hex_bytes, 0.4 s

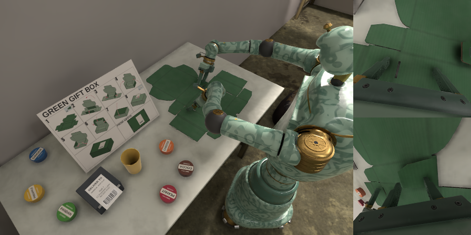R 141 896 985, -28 89 -36, 54 46 70, 57. L 92 916 824, -45 82 35, 61 0 79, 110. Base. Camera 1835, -1 79 62, 100 1 0

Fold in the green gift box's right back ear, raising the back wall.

8348526A058580E7F78F1800800800800800800000800800800
